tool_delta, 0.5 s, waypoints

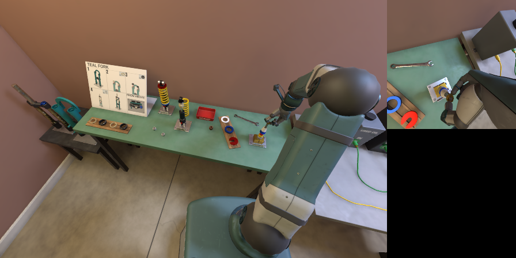R 383 627 501, -59 80 -11, 78 60 14, 10, tips 17 29 107, 18 64 107, 7 43 74. Base. Camera 798, 0 80 60, 100 0 0

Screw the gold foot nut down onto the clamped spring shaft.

R498504497499422396499t500500500i500499500m500500499 B500500500
